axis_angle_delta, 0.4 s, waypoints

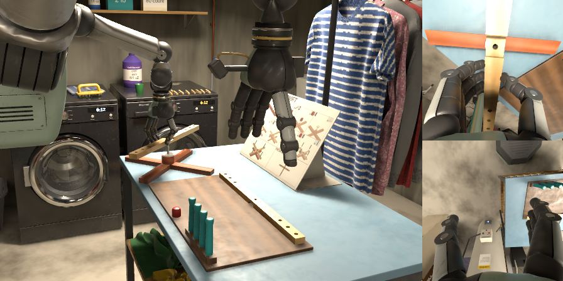R 415 -335 379, 0 0 -100, 0 100 0, 126, tips 0 -75 145, 23 74 147, 0 74 147, -23 74 147. L 491 549 119, 0 1 -100, 71 -70 -1, 24, tips 0 22 144, 23 -20 146, 0 -20 147, -23 -20 146. Base. Camera 82 -922 580, 36 89 -29, 93 -37 2

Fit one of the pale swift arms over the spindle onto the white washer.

right position: 0.0 -0.1 0.0; rotation: 0.68 -0.71 0.21 0.1
left position: -0.1 0.2 -0.2; rotation: 0.90 -0.28 0.34 0.4; gripper: 0.9; thumb: 0.0 -2.5 -1.1; index: 0.0 1.3 -0.4; middle: 0.0 1.5 -0.5; ring: 0.0 1.3 -0.4
base: 0.0 0.0 0.0
